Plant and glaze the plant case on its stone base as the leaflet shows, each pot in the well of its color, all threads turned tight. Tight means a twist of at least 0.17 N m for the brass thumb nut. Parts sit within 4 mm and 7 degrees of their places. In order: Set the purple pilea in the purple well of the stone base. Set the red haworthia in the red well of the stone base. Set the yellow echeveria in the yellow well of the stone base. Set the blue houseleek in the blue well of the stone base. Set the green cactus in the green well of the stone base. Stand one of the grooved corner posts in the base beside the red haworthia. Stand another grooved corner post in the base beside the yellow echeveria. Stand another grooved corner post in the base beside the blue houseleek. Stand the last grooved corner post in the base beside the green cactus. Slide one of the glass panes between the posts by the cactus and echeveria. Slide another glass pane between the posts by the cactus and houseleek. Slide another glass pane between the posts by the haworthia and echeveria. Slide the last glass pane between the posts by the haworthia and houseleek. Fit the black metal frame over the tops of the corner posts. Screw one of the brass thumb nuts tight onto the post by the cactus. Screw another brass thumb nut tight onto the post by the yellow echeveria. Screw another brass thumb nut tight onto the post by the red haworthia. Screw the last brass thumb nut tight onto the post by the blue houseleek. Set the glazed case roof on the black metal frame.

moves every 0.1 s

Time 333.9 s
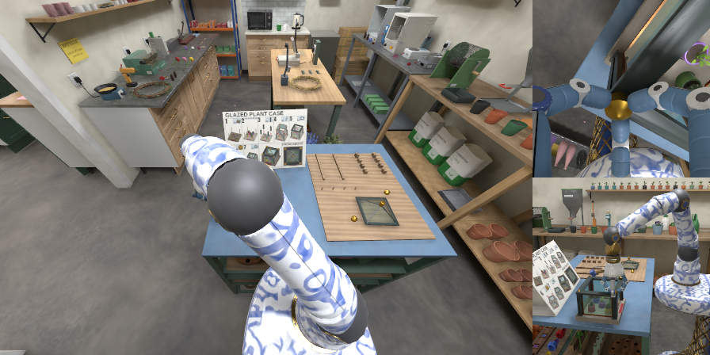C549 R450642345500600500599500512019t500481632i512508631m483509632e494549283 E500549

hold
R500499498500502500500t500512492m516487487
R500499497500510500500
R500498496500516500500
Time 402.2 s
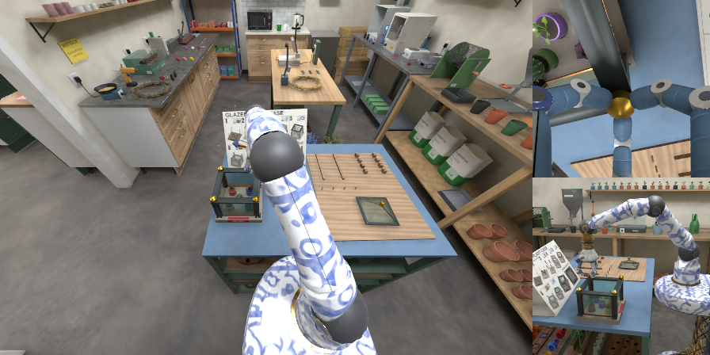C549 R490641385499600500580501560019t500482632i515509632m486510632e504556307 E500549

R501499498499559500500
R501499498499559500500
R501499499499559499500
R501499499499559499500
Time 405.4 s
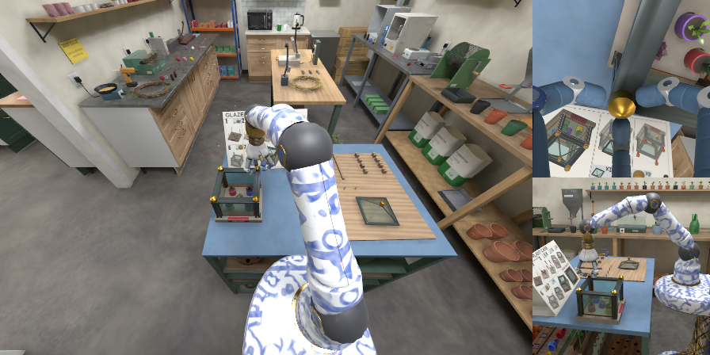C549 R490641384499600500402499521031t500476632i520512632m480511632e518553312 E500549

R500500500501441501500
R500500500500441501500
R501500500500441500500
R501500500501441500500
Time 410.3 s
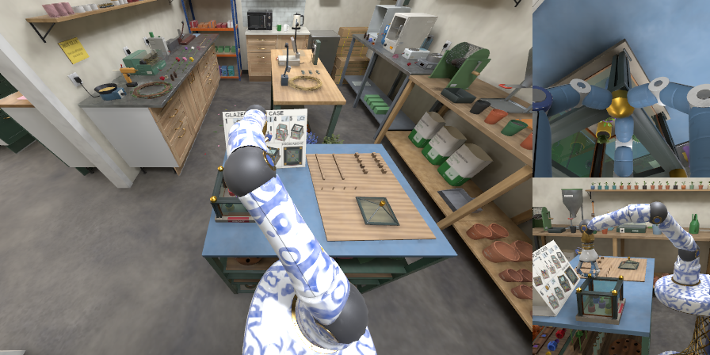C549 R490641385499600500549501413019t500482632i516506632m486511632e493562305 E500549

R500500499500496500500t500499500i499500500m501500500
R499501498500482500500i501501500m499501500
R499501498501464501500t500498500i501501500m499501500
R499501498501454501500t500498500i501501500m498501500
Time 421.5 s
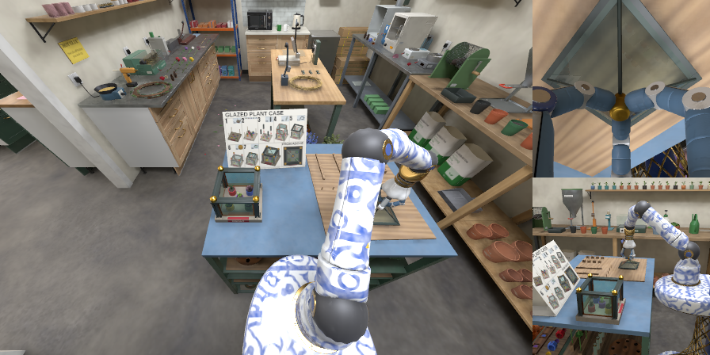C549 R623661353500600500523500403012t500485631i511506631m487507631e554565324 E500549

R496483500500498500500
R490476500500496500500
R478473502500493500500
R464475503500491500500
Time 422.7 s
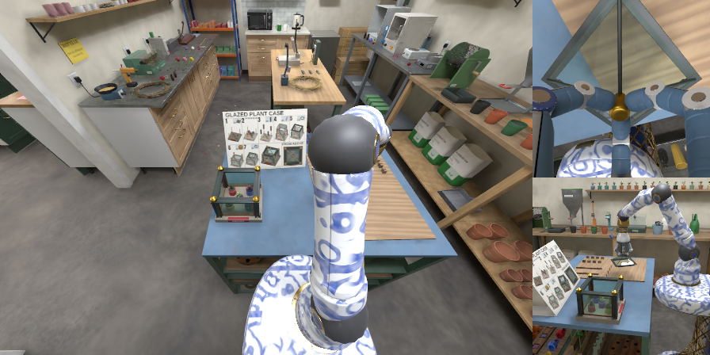C549 R578639357500600501564501423012t500485632i511506632m487507631e527543299 E500549

R449486504500482501500
R449485505500482501500i488494492m512494492
R449485505500482501500
R450486505500482501500
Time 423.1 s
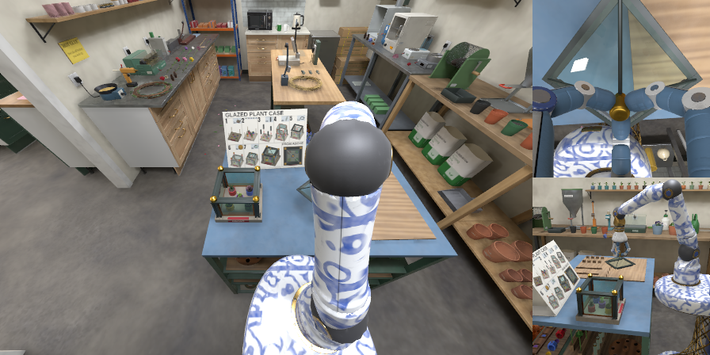C549 R553632359500600501584500446012t500485632i511506632m487507632e524539288 E500549

R450485504500482501500
R449485504500481500500
R450485504500481500500
R450486505500482501500
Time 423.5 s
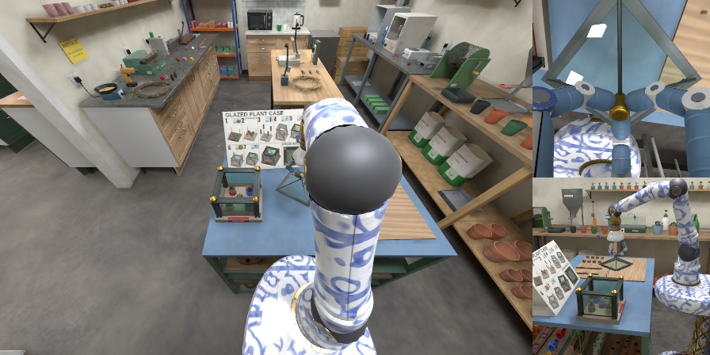C549 R533627360500600501595500468012t500485632i511506632m487507632e523537283 E500549

R450486505500483501500
R449486504500483501500
R449485504500483501500
R450485505500484501500e482506504
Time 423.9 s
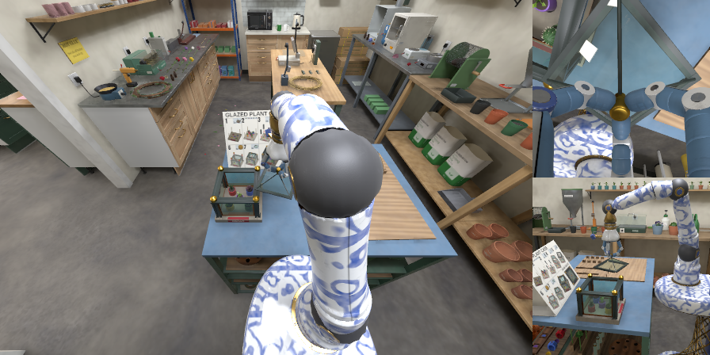C549 R508620362500600501600500497012t500485632i511506632m487507632e518538283 E500549

R450486505500485501500
R449487505500485500500
R449490505500486500500
R450494504500488501500
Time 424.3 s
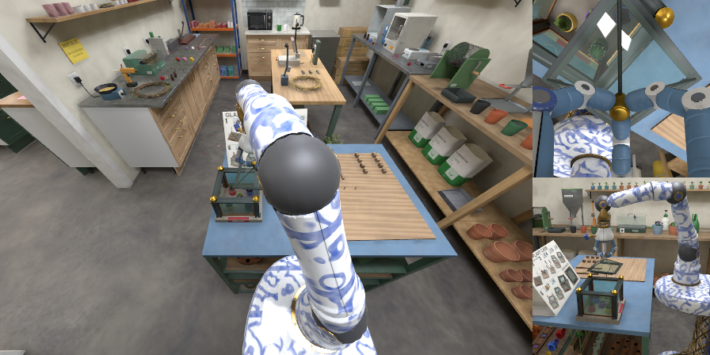C549 R486614364500600500598500520012t500485632i511506632m487507632e509542286 E500549

R456501504500490501500
R467510503500492501500
R480516502500494501500i488495491m513494491
R491516501501496501500
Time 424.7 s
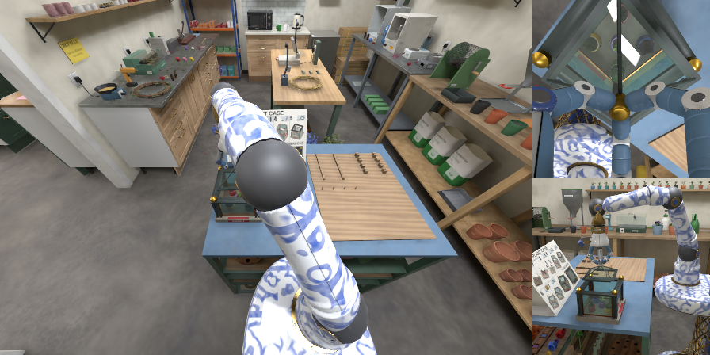C549 R471618365499600500595501532012t500485632i511506632m488507632e502547290 E500549

R498510500
R500504499
R500500500500500500500
hold
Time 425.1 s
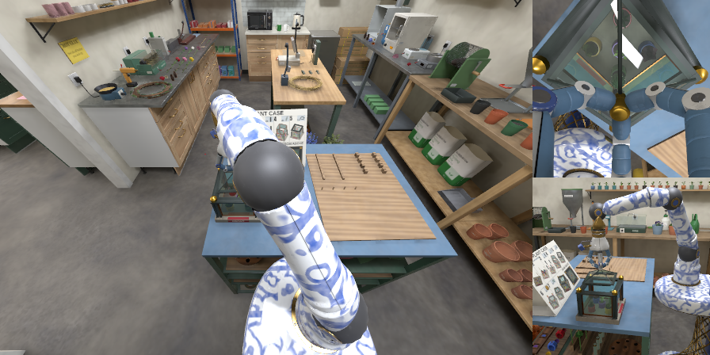C549 R470621365499600501594501533012t500485632i511507632m488507632e501547290 E500549

hold
hold
R500500499
R500503499
R500504499
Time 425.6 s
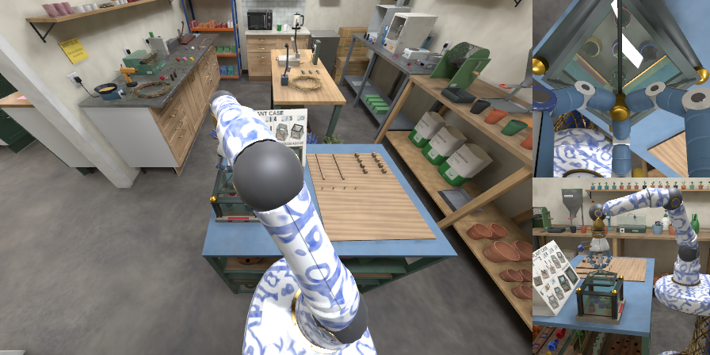C549 R470622365499600501594501533012t500485632i511507632m488507632e501547290 E500549

R500505500499500500500
R499505500
R499505499
R500504499
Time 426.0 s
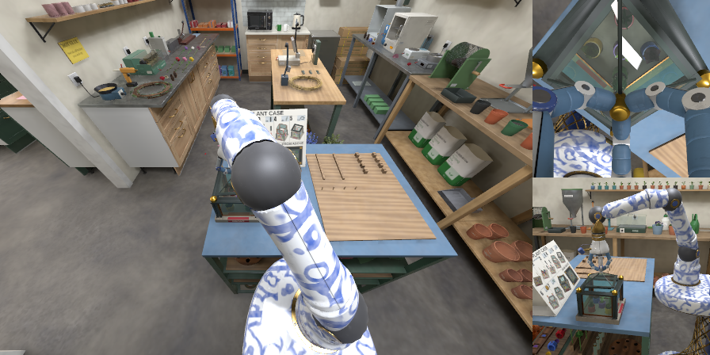C549 R470625365499600500594501533012t500485632i511507632m488507632e500548290 E500549

R501504500
R501505500500501500500
R500504500500504500500
R500502500500507500500
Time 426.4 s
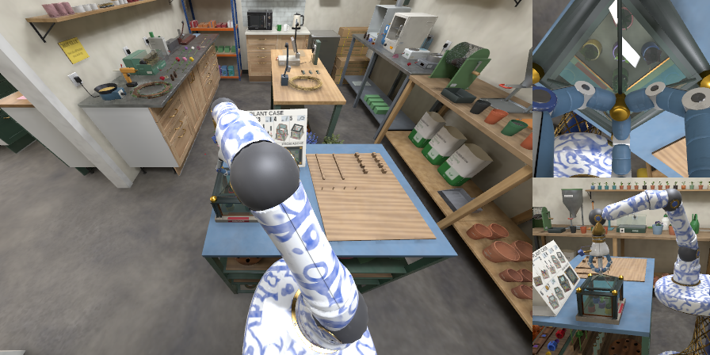C549 R470627365499600500596501530012t500486632i511507632m488507632e500548291 E500549

R500502500500506500500
R500503500
R500504500
R501505500
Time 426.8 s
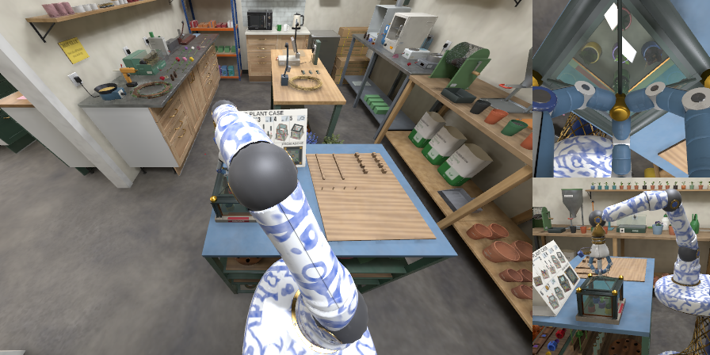C549 R470629365499600500597501526012t500486632i511507632m488507632e499549291 E500549

R501504499
R500501499
R500499500
hold
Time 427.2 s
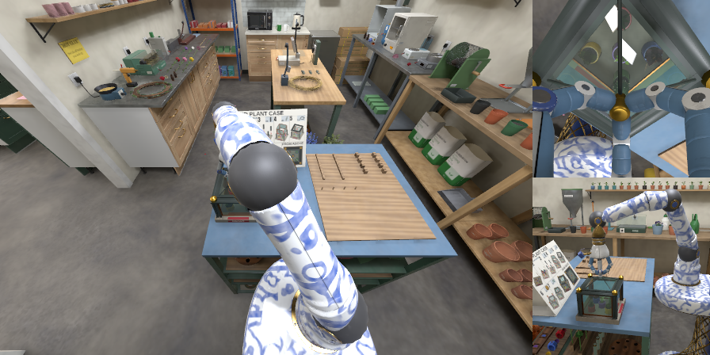C549 R470630365499600500597501526012t500486631i511507632m488507632e499549291 E500549

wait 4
Rt500505497i492497495m509496495
Rt500501499i498499499m502499499
R500498500t500499500i501500500m499500500
R500497500t500499500i501500500m499501500
R500491500t500498499i501501499m499501499
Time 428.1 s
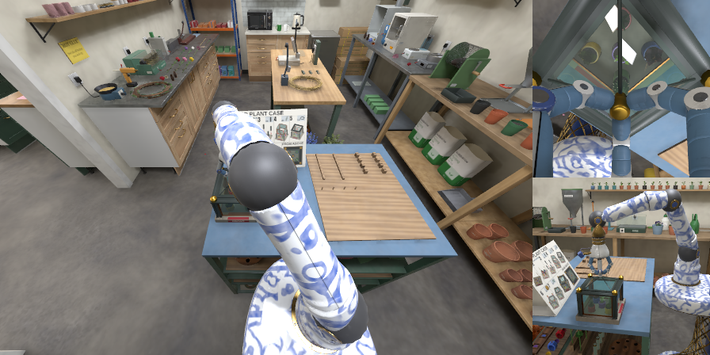C549 R470629365499600500597501526015t500484632i512507633m486508632e499549291 E500549

R501483499t500498499i501501499m498501499
R504476494t500493500i507504500m494503500
R507473488t500489502i511506501m490505501
R514474478
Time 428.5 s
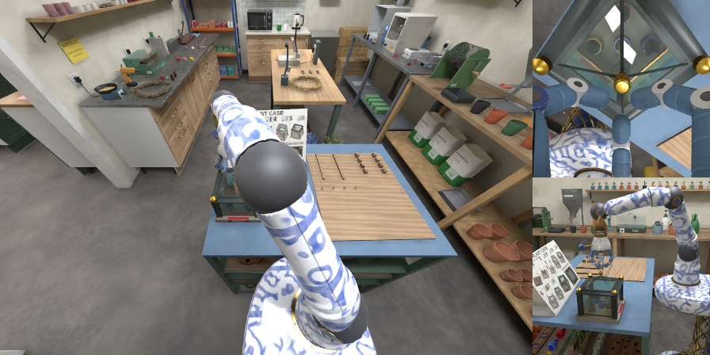C549 R471620362499600500597501526027t500477632i518511632m481511632e503546288 E500549

R520478469
R522483467t500498500
R519488471
R514492479i501500500
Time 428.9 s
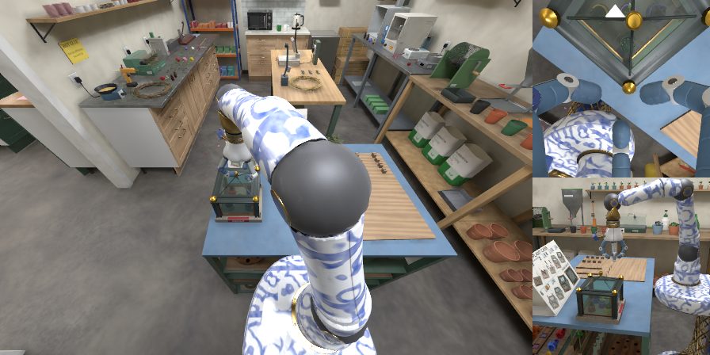C549 R479613351498600500597502526040t500472633i523514633m476514633e515537277 E500549

R509495486
R504498493
hold
hold
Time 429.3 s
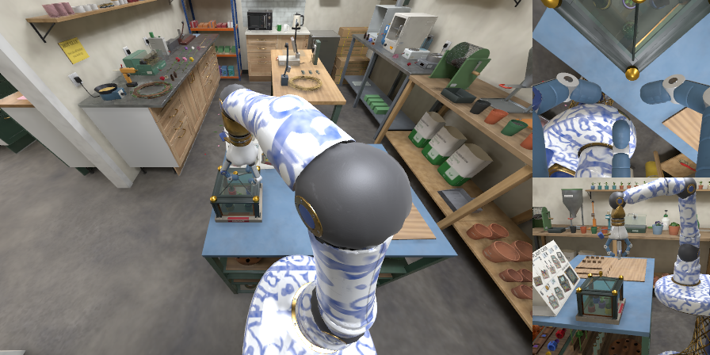C549 R482611346499600500597501526040t500472633i524514633m476514633e520536274 E500549

hold
hold
hold
hold
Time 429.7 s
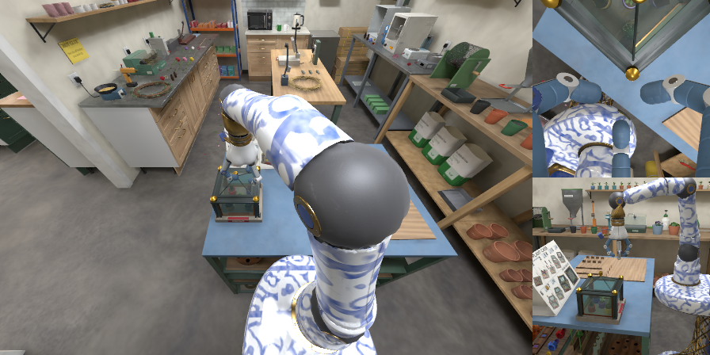C549 R482611346499600500597501526040t500472633i524514633m476514633e519536274 E500549

hold
hold
hold
hold
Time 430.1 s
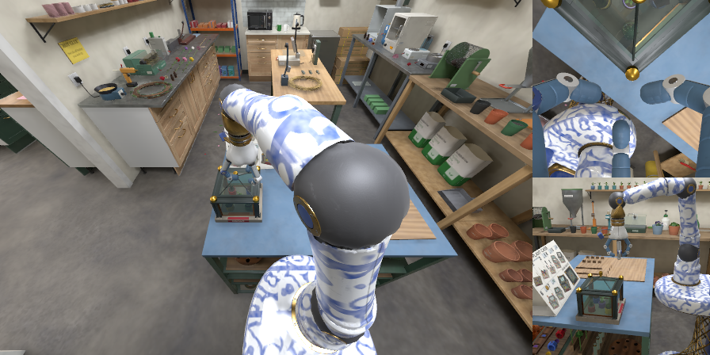C549 R482611346499600500597501526040t500472633i524514633m476514633e519536274 E500549

done
